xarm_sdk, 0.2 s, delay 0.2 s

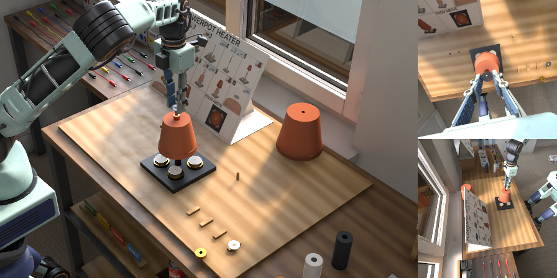R 528 -38 248, 0 0 -100, 0 -100 0, 29. Base. Camera -378 -1082 1217, 55 56 -62, 71 -70 0
arm.set_servo_cartesian([527.7, -38.1, 248.1, 179.8, -0.1, -0.2])
arm.set_gripper_position(177)
base.move(0.0, 0.0, 0.0)

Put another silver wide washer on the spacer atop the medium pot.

arm.set_servo_cartesian([527.7, -38.0, 230.8, 179.8, -0.1, -0.2])
arm.set_gripper_position(118)
